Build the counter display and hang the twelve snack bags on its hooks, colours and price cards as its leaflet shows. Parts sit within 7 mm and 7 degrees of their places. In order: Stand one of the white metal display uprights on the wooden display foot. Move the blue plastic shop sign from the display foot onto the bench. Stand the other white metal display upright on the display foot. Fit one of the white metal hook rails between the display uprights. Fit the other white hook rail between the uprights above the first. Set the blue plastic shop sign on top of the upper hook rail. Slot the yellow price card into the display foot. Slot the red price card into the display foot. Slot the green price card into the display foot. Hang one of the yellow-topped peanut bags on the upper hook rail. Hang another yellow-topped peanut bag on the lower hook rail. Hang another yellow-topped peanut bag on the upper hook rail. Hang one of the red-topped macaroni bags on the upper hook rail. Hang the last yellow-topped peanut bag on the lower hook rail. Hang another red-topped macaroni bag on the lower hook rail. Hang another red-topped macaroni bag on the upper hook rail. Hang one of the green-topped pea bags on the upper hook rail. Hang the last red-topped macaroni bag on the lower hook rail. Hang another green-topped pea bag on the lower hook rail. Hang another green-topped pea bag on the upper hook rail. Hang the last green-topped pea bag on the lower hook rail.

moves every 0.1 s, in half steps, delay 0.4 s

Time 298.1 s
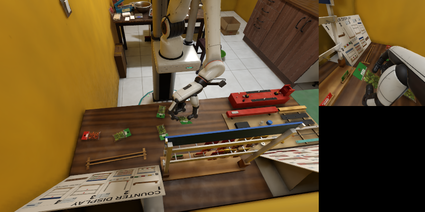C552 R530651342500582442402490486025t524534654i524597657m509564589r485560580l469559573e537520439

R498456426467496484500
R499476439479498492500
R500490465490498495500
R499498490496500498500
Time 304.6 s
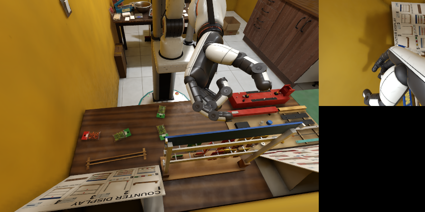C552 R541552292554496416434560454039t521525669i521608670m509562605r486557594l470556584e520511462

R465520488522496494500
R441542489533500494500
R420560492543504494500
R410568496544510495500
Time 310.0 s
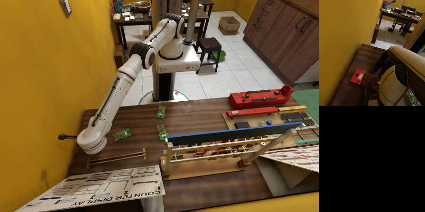C552 R409687339462593499499500600030t523531657i523602659m509562605r486557594l470556584e480598395

Rt500501502i500498499m500500498r500500498l500500499
R501500501t501504500i501496498m500499495r500500496l500500496
Rt501505500r500500496l501500496
Rt501507497i501493499m500500495r500500496l501501496
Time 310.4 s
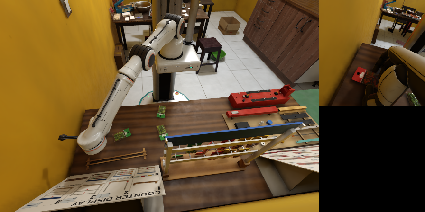C552 R408688339462592499499500600025t523533655i524597657m509562605r486557594l470556584e480600395

Rm500500495r500500496l501501496
R501498504r500500496
R501492501m500500496r500501496l500501497
R501484501m500500496r500501496l500501497
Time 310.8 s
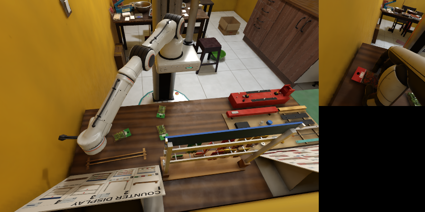C552 R408688339462592499499500600024t523534656i524597656m509561602r486557591l470556582e480600395

R503474503
R504460502499500499500m500501496r499501496l500501497
R506432495497498497500
R513410488495494494500
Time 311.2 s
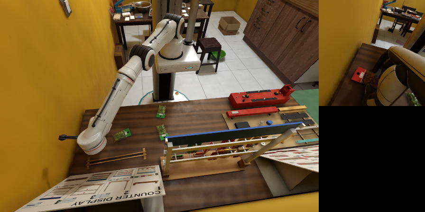C552 R408688339462592499499500600023t524534655i524596657m509561596r486557586l470557577e480600395

R529406479489488488500m500502498r500502498l500501499
R545412472484482482500
R564422466481476479500
R581438464478472476500
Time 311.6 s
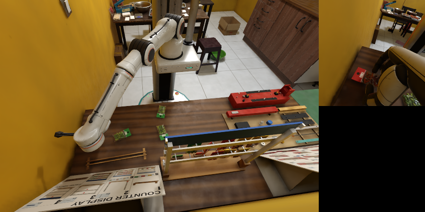C552 R409679338463593498498501600023t524535654i524596657m509562591r486558581l469559573e480591396

R599456464477470475500
R611468464476470476500
R615482469474470478500
R619494470473472479500
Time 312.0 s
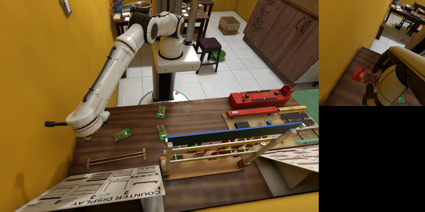C552 R419661331475595483485513598024t524535654i524596657m509564589r486560579l469560572e484566400

R620502475474474480500
R619508479474476483500
R621510482473478482500
R622514486471480483500
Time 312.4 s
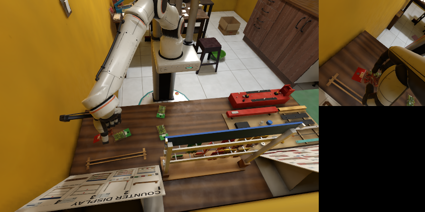C552 R440654323495594466470531590024t524535654i524596657m509564589r486560579l469560572e493547408

R621518490471482486500
R624520493469484487500
R623520496468486489500
R623524502465486488500
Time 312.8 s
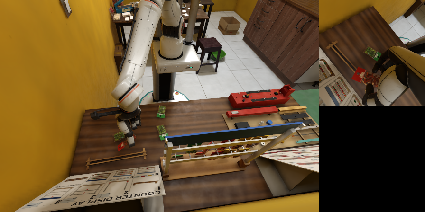C552 R471656316517583447459555572024t524535654i524596657m509564589r486560579l469560572e502535416

R613524508465490494500
R597522514466494498500
R578518521467498503500t500505499i501493497r499501500
R561518526467500508500
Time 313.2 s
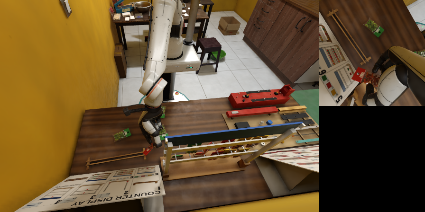C552 R499659313531567432457573553024t524535654i524596657m509564589r486560579l469560572e510529422

R550514528468502513500
R534508529472504517500
R518504529472504523500
R507502531472504528500
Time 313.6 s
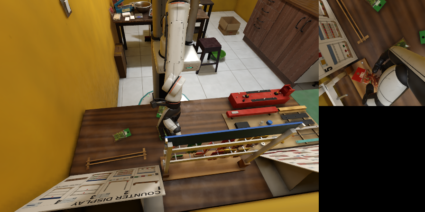C552 R521663314535547419456585530024t524535654i524596657m509564589r486560579l469560572e518526424

R503496533471506537500
R503488530471504543500
R507482526471502545500
R512478519469500550500
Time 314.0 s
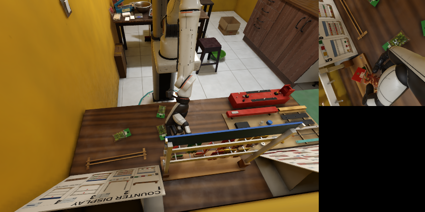C552 R528665320529531409445583511024t524535655i524596657m509564589r485561580l469560572e525528423

R519478512471500551500
R531478501471498551500
R546484485471498551500
R560496462474498551500
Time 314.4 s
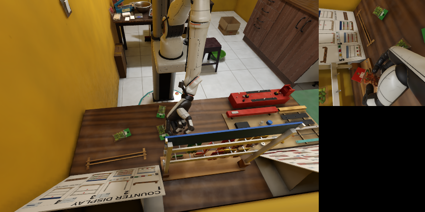C552 R529662326520519404423564496024t524535655i524596657m509564589r485561580l469560572e536533418

R561506445475500544500
R544514436483502526500
R525516442490502512500
R510508469496500504500
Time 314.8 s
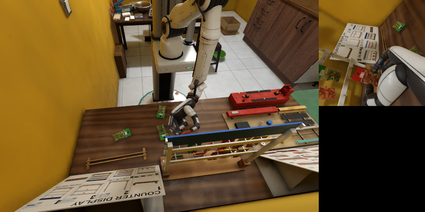C552 R535656327518506402405527484024t524535655i524596657m509564589r485561580l469560572e548546410

hold
R499500501
hold
hold
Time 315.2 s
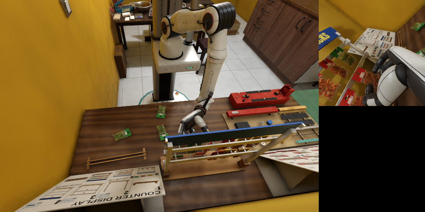C552 R545657314517498401401502483024t524535655i524596657m509564589r485561580l469560572e556563403

hold
R497500500
hold
R499500501
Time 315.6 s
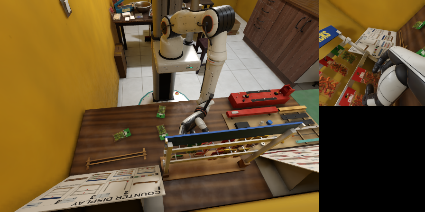C552 R546658313517498402402502483024t524535655i524596657m509564589r485561580l469560572e556564403

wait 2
R501494504508510503500
R504492507518520508500
R505490509521524508500
R504490507520522507500
R503492503514514503500
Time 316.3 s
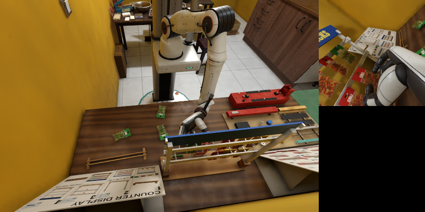C552 R545658313517498402402502483024t524535655i524596657m509564589r485561580l469560572e556564403

hold
hold
hold
hold
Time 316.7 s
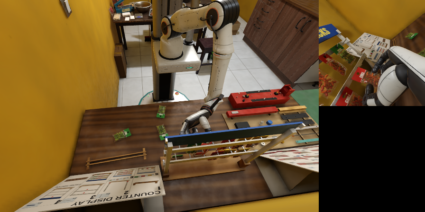C552 R546658314503511401400498496024t524535655i524596657m509564589r485561580l469560572e559558408

hold
R498498504
R498496504
hold
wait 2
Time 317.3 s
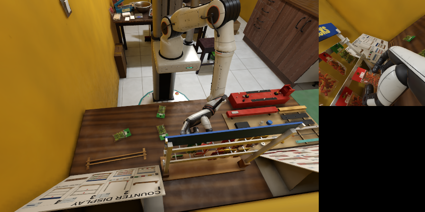C552 R546658314499515401400497501024t524535655i524596657m509564589r485561580l469560572e560557408

R497500494503502500500
R499502487504504502500
R499500484
R501500486
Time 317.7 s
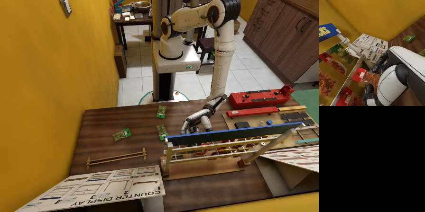C552 R546657315499515401400497500024t524535655i524596657m509564589r485561580l469560572e560557409

R501502486
R501504483
R503502473
R503496465
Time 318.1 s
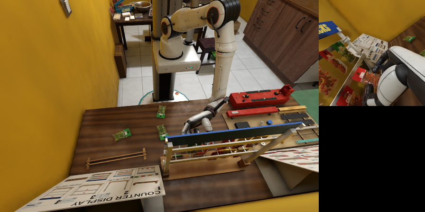C552 R546658312497517401400496502024t524535655i524596657m509564589r485561580l469560572e560558408

R501496477
R497500494
hold
hold
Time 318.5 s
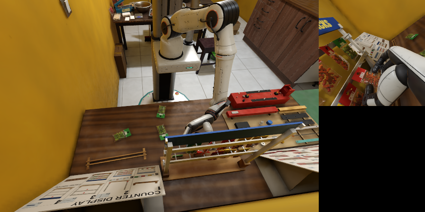C552 R547659306497517401400496502024t524535655i524596657m509564589r485561580l469560572e559560406

hold
hold
hold
Rt500503499i501497499
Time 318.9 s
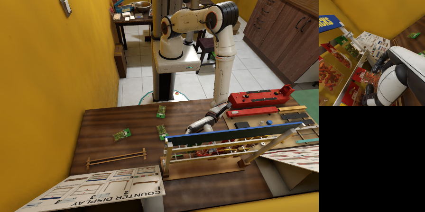C552 R547659304497517401400496502024t524535655i524596657m509564589r485561580l469560572e559561406

Rt499500500i500499500
Rt500499500i500501500
Rt500498500i500502500
Rt500498500i500503500
Rt499496502i499505500m500499503r500499502l500499502
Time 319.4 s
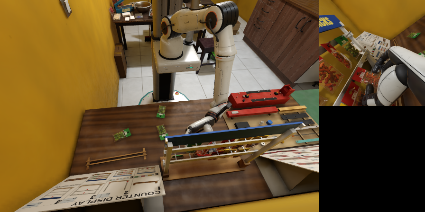C552 R547659304497517401400496502024t524535655i524596657m509564589r485561580l469560572e559561406

Rt497495507i498507507m500499508r500498506
Rt497497505m500499508r500498505l501497507
Rt497499503m500500509r500498509l502496506
Rt499500501m500499508l501498507
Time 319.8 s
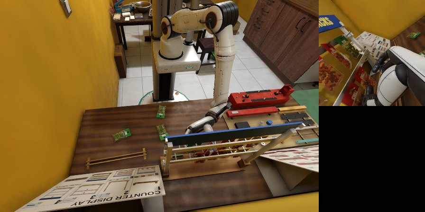C552 R547659304497517401400496502028t523532655i524599657m509564589r485561580l469560572e559561406

Rm499499507r500499506l501499506
R498498504t501499501l501500503
R500498508t502499501m500500502r500500502l501500502
R499496514
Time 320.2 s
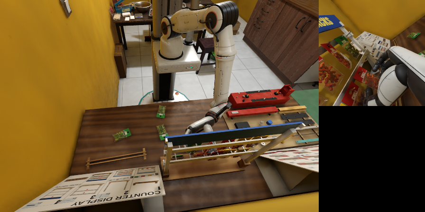C552 R547659304497517401400496502034t520529660i522605664m509563600r486557589l469555579e559561406

R499492523r500500501
R500490533
R499486544504502499500
R496482555511506498500
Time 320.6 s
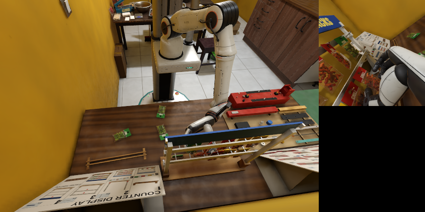C552 R547659305497517401400496502035t521528662i522605664m509562605r486557593l470555584e559561406

R483480559524512500500
R462488559540518502500
R446500560551520502500
R435512565557518503500
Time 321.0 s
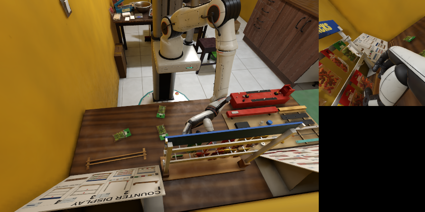C552 R547657313497520402400497503035t522528662i522605664m509562606r486557594l470555584e560557409

R431518573558516501500
R430522580558514499500
R432526586558510496500
R433528593560508494500
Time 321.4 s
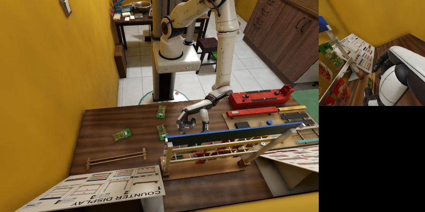C552 R538657327484549414401492513035t522528662i522605664m509562606r486557594l470555584e556543418

R437526598560508492500
R441526602560506486500
R446526601558504480500
R450524602556504476500
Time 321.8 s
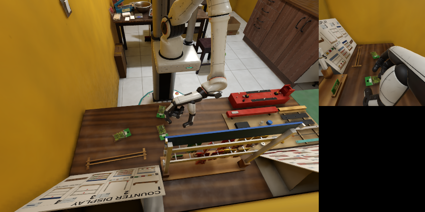C552 R522664346479580444402486516035t522528662i522605664m509562606r486557594l470555584e546532424

R459522589548504475500
R467524568538504476500
R478520541526504484500
R491510517
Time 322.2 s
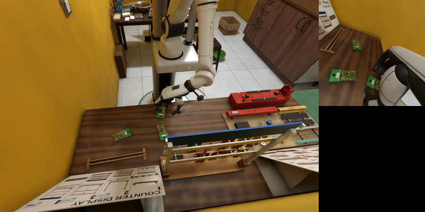C552 R511671367486597478402489514035t522528662i522605664m509562606r486557594l470555584e535525430

hold
hold
hold
hold
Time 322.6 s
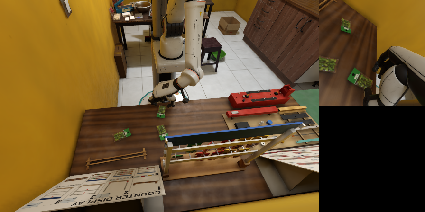C552 R505676384501600507401500515035t522528662i522605664m509562606r486557594l470555584e527523431

R499500501
hold
hold
hold
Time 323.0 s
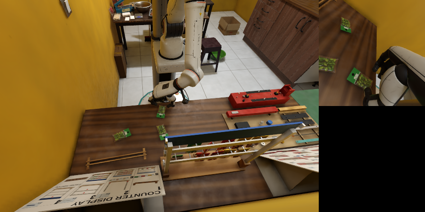C552 R505676384501600508401500515035t522528662i522605664m509562606r486557594l470555584e527523430

R500518503
R500536503
R501542501
R500534500499502499500
R499524501
R499516501500500500500
R499508501
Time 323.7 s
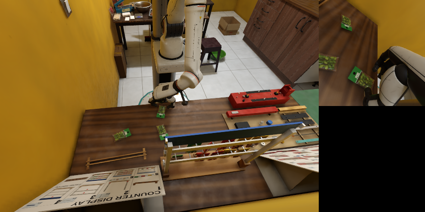C552 R505679384501600508401500515035t522528662i522605664m509562606r486557594l470555584e528525427

hold
hold
R501506501t501505493i501496493
R501510501
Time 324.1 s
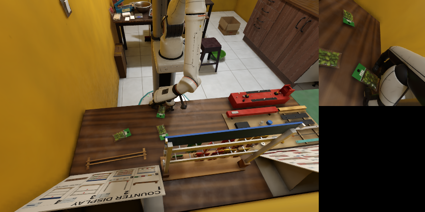C552 R505687384501600508401500516035t522528662i522605664m509562606r486557594l470555584e529529421

R500510503t501504494i501496495
R499506501t501502498i501496499
Rt501502499i501496499
Ri501495500
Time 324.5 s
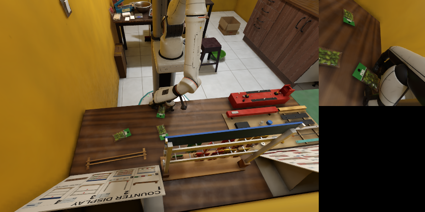C552 R505688384501600508401500516030t522531658i523602659m509562606r486557594l470555584e529530421

R500502503t499499502i500499500
R500500503t499502501i500498499m500500497r500500498l500501498
R500496503t500505500i501496498m500499495r500500496l501500496
R500488503r500500496l501501496
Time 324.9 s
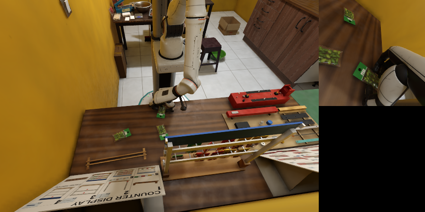C552 R505689384501600508401500516026t524533655i524598656m509562606r486557594l470555584e529530420

R499478501t501507497i501493499m500500495r500500496l501501496
R500468497497500500500m500500495r500500496l501501496
R504462480487498504500t501507497m500500496r500501496
R509460459475496512500m500500496r500501496l500501497
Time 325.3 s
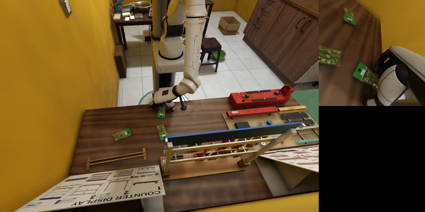C552 R505688384501600508401500516025t523533656i524597655m509561602r486557591l470556582e529530420

R513466434462494518500m500500496r500501496l500501497
R517474414451492520500m500500496r500501496l500501497
R523478406445488517500m500501496r500501497l500501497
R529474404446484514500
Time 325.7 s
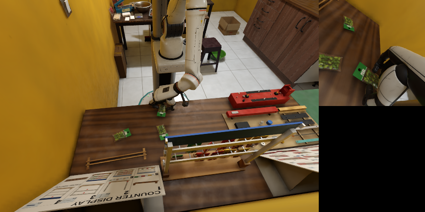C552 R506681380499600501401499515024t523534655i524597657m509561596r486557586l470557577e529526425

R534468401443482509500m500502498r499502498l500501499
R539466403442480504500
R546464404443478497500
R551464402444476492500
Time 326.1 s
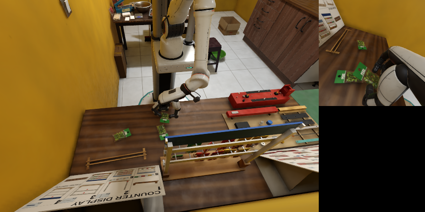C552 R510675359488593465401491509024t524534655i524597657m509562591r486558581l469559573e535527426

R550466403447476486500
R547470403451476482500
R534480412464480484500
R519492429478486488500
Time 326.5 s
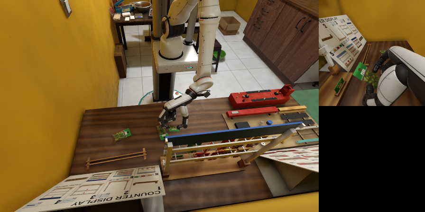C552 R518668339493574434400491500025t524534655i524597657m509564589r486560580l469559572e540531422

R506496459488494492500
R499498490
hold
hold
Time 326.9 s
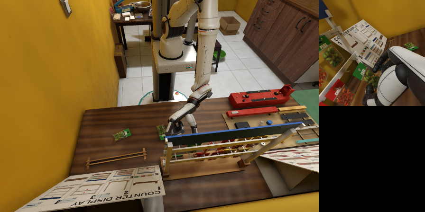C552 R530660317513548413401500485025t524534655i524597657m509564589r486560580l469559572e541538415

R499496501510508505500
R501494504518518508500
R505492506521522508500
R504494504521520508500
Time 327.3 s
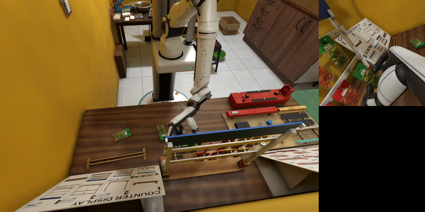C552 R531660311517543411402502483025t524534655i524597657m509564589r486560580l469559572e540540412

R500498503514512503500
R500500503
hold
hold
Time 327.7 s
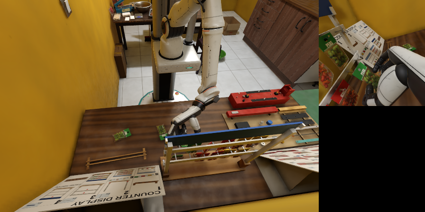C552 R531659312503555416400498495025t524534655i524597657m509564589r486560580l469559572e543538415

R497500494499500501500
R496500487
R496500484499502501500
R499498484
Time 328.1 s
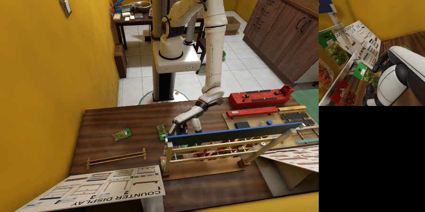C552 R531660313500558419400497498025t524534655i524597657m509564589r486560580l469559572e544538416

R501502486
R501502483
R503500473
R504496466
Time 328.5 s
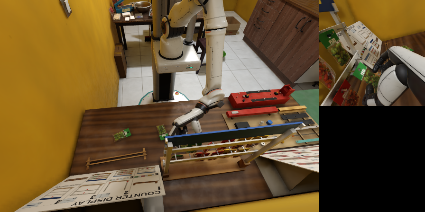C552 R531660310499557418400496499025t524534655i524597657m509564589r486560580l469559572e544540414

R503498476
hold
R499498501
hold
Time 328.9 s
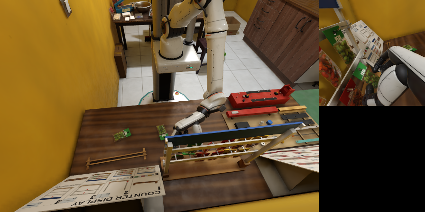C552 R532660304498557418400496499025t524534655i524597657m509564589r486560580l469559572e544542412

hold
Rt500503499i500496499
Rt501500500i500499500
Rt500499500i500501500
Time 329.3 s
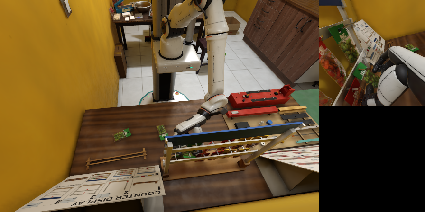C552 R532661302498557418400496499025t524534655i524597657m509564589r485560580l469559572e544543411

Rt500499500i500502500
Rt499498500i500502500
Rt499497502i500503500
Rt498494508i498506507m500499506r500500504l501498503
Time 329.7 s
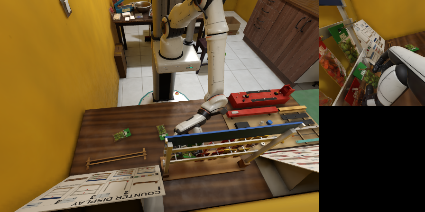C552 R532661302499557418400496499026t524533655i524597657m509564589r486560580l469559572e544543411

Rt497498505m500498510r500498505l501497505
Rt497500503i499503504m500498511r501496506l501497508
Rm500500508r500498508
Rt499500501m500500505l500500504
